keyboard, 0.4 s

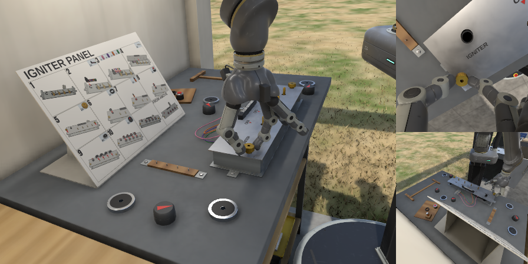R 87 355 617, 0 100 0, 91 0 41, 20, tips 0 -23 175, 30 122 159, 0 20 177, -30 123 159. Base. Camera 428, -3 46 89, 100 8 0

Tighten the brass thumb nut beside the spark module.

> f1 e32 x18 thumb 0 20 -10 index 0 -11 8 middle 0 -29 -17 ring 0 -11 9
